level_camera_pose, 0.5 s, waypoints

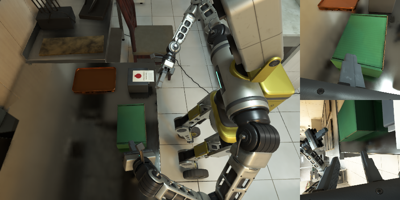R 53 729 511, -37 36 -86, -15 88 44, 40. L -64 719 214, -36 56 75, 92 33 20, 0. Base. Camera 846, 1 86 51, 100 -2 0
R513682378463536414485588544040 L484680304464556575592533520000 B500500500

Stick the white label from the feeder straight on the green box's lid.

R515684395450530419528594518040 L482677306474563573595505530000
